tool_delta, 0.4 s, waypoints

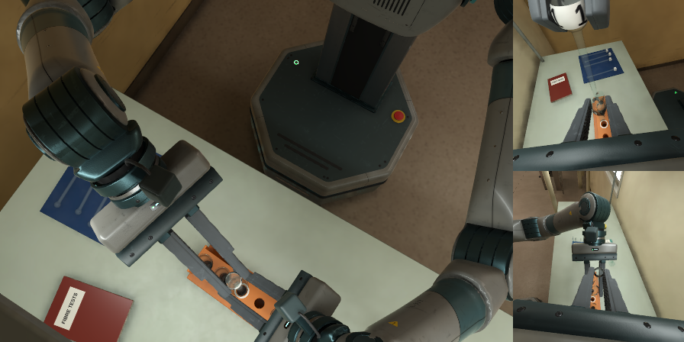R -32 587 37, 50 71 -49, -72 2 -70, 19. L -30 748 34, -57 72 40, 57 0 82, 29. Camera 983, 0 96 27, 100 0 0

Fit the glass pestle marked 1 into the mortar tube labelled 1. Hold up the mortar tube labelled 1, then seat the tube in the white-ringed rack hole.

R469500532500500500481 L500500500500500500490
